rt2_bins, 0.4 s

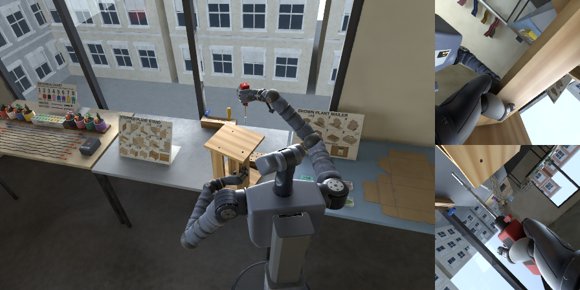R 727 78 1347, 98 20 -8, -22 94 -28, 0, tips 24 33 125, 21 47 113, 5 33 95, -8 32 95, -26 43 104. L 457 112 1002, 76 -60 25, 61 79 1, 11, tips 16 -33 124, 22 -59 125, 5 -60 125, -12 -59 122, -26 -59 109. Base. Camera -663 232 2225, 74 1 -67, -6 -100 -8

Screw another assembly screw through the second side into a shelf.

0 99 181 128 128 129 125 255 128 128 128 128 128 128 128 128 128 128 128 128 128 128 128 128 128 128 128 128 128 255 128 128 128 128 128 128 128 128 128 128 128 128 128 128 128 128 128 128
